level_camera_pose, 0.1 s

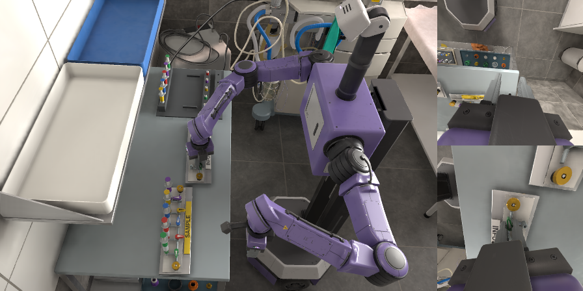R -30 1111 807, -1 100 0, -95 -1 -33, 13. L 140 996 425, -1 100 0, -12 0 -99, 38. Camera 1159, 3 78 63, 100 -4 0
R492778452499600500405499467013 L535749356499600500488500401038

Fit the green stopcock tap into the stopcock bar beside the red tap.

R492782452500600500405500468007 L534749356500600500488500401038
